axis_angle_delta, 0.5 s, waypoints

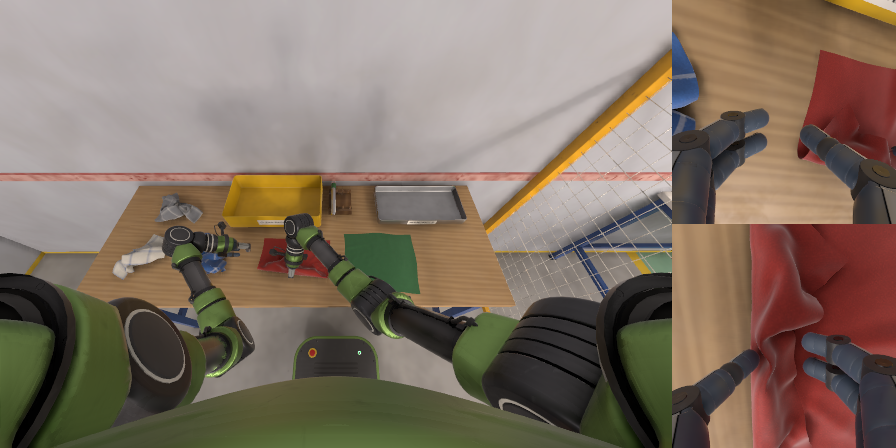R 435 177 39, 10 24 -96, 99 -2 10, 35, tips 0 -29 146, 12 23 146, -12 23 146. L 476 369 82, 26 -17 -95, 9 -98 20, 26, tips 0 22 146, 12 -21 147, -12 -21 147. Base. Head 0 58. Camera 103 2 882, 53 0 -85, 0 -100 0

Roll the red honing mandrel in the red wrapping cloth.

right position: -0.1 -1.3 3.7; rotation: 0.13 -0.01 -0.99 15.6; gripper: 3.1; thumb: 0.0 0.5 0.0; index: 0.0 0.0 0.0; middle: 0.0 0.0 0.0
left position: 0.0 0.0 0.0; gripper: 2.5; thumb: 0.0 -0.1 0.0; index: 0.0 0.1 0.0; middle: 0.0 0.0 0.0
base: 0.0 0.0 0.0
